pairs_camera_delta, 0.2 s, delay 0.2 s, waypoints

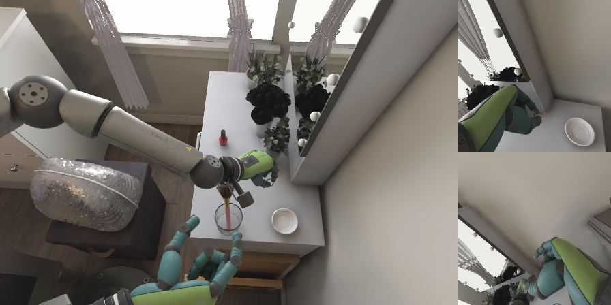R -22 117 388, 33 -65 69, 94 31 -15, 34, tips 15 13 124, 15 80 125, 6 44 74, -10 40 66, -21 39 59. L 110 79 715, 38 52 77, -73 68 -10, 0, tips 15 -39 124, 16 -58 126, 6 -44 67, -10 -42 60, -22 -40 54. Camera 824, 2 -49 -87

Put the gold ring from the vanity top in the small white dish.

R: position x=-1 y=+0 z=+0 rotation rx=-0.3 ry=-0.6 rz=+0.4 thumb thumb_x=+0 thumb_y=+0 thumb_z=+0 index index_x=+0 index_y=+0 index_z=+0 middle middle_x=+0 middle_y=+0 middle_z=+0 ring ring_x=+0 ring_y=-1 ring_z=-1 little little_x=-1 little_y=+0 little_z=+0 | L: position x=+39 y=+96 z=+27 rotation rx=+1.9 ry=+3.8 rz=+3.7 thumb thumb_x=+1 thumb_y=-6 thumb_z=-2 index index_x=+1 index_y=+7 index_z=-2 middle middle_x=+0 middle_y=+0 middle_z=-2 ring ring_x=+0 ring_y=+0 ring_z=-1 little little_x=+1 little_y=-1 little_z=-1
